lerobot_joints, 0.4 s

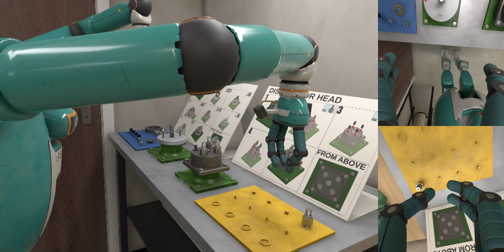R joints 96 60 -77 63 99 -91 -53, 584 -318 135, 0 2 -100, 22 97 2, 17, tips 0 -18 145, 12 17 146, -12 17 146. L joints 109 64 -67 99 -68 104 -27, 432 173 275, 0 0 -100, 0 -100 0, 126, tips 0 75 145, 12 -74 147, -12 -74 147. Torso joints 477. Base. Camera 109 -726 355, 48 85 -23, 87 -49 2
{"right_j1.pos": 95.6, "right_j2.pos": 60.1, "right_j3.pos": -76.9, "right_j4.pos": 63.3, "right_j5.pos": 99.5, "right_j6.pos": -91.1, "right_j7.pos": -53.3, "right_grip.pos": 14, "right_thumb_x.pos": 0.0, "right_thumb_y.pos": -17.7, "right_thumb_z.pos": 145.5, "right_index_x.pos": 11.5, "right_index_y.pos": 16.8, "right_index_z.pos": 146.2, "right_middle_x.pos": -11.5, "right_middle_y.pos": 16.7, "right_middle_z.pos": 146.3, "left_j1.pos": 109.3, "left_j2.pos": 64.1, "left_j3.pos": -66.6, "left_j4.pos": 99.3, "left_j5.pos": -68.2, "left_j6.pos": 104.0, "left_j7.pos": -26.7, "left_grip.pos": 100, "left_thumb_x.pos": 0.0, "left_thumb_y.pos": 75.1, "left_thumb_z.pos": 145.4, "left_index_x.pos": 11.5, "left_index_y.pos": -74.1, "left_index_z.pos": 146.5, "left_middle_x.pos": -11.5, "left_middle_y.pos": -74.1, "left_middle_z.pos": 146.5, "t1.pos": 477.4, "forward.pos": 0.0, "left.pos": 0.0, "turn_left.pos": 0.0}

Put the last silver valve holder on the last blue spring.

{"right_j1.pos": 92.7, "right_j2.pos": 59.3, "right_j3.pos": -77.4, "right_j4.pos": 53.5, "right_j5.pos": 98.4, "right_j6.pos": -88.9, "right_j7.pos": -107.6, "right_grip.pos": 14, "right_thumb_x.pos": 0.0, "right_thumb_y.pos": -18.3, "right_thumb_z.pos": 145.3, "right_index_x.pos": 11.5, "right_index_y.pos": 17.2, "right_index_z.pos": 146.2, "right_middle_x.pos": -11.5, "right_middle_y.pos": 17.2, "right_middle_z.pos": 146.4, "left_j1.pos": 109.8, "left_j2.pos": 64.3, "left_j3.pos": -66.4, "left_j4.pos": 99.4, "left_j5.pos": -68.0, "left_j6.pos": 104.3, "left_j7.pos": -26.4, "left_grip.pos": 100, "left_thumb_x.pos": 0.0, "left_thumb_y.pos": 75.1, "left_thumb_z.pos": 145.4, "left_index_x.pos": 11.5, "left_index_y.pos": -74.1, "left_index_z.pos": 146.5, "left_middle_x.pos": -11.5, "left_middle_y.pos": -74.1, "left_middle_z.pos": 146.5, "t1.pos": 475.8, "forward.pos": 0.0, "left.pos": 0.0, "turn_left.pos": 0.0}
